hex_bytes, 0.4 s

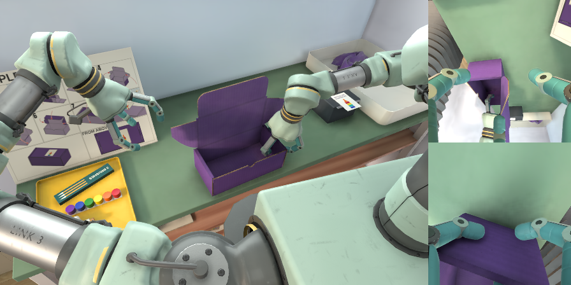R 188 630 576, -11 98 13, 21 15 -97, 43, tips 0 -29 133, 25 15 132, -26 15 133. L -174 463 488, 45 88 13, -67 24 70, 85, tips 0 50 147, 44 -25 146, -44 -26 147. Base. Camera 665, 0 73 69, 100 0 0

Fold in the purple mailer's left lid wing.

7E17FF839800800800CB080084B7FD7D17E78048387D87FF800800800800800800676800800800800800800800800800800800800
